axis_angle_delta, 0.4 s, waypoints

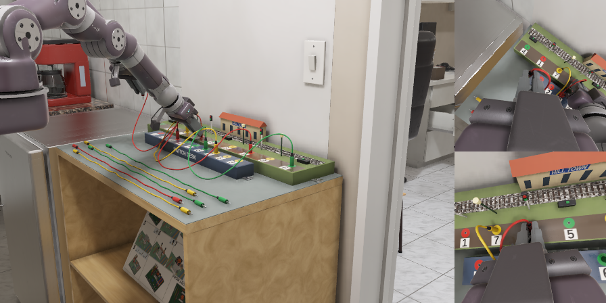R 670 86 58, 68 5 -73, 7 -100 -1, 9. L 557 251 185, 59 31 -75, 47 -88 0, 9. Base. Camera -167 -1174 408, 58 77 -27, 80 -61 -1

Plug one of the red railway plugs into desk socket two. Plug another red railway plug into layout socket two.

right position: 0.1 0.0 0.1; rotation: -0.18 0.98 -0.04 0.6; gripper: 2.7
left position: 0.0 0.0 0.0; gripper: 0.0
base: 0.0 0.0 0.0
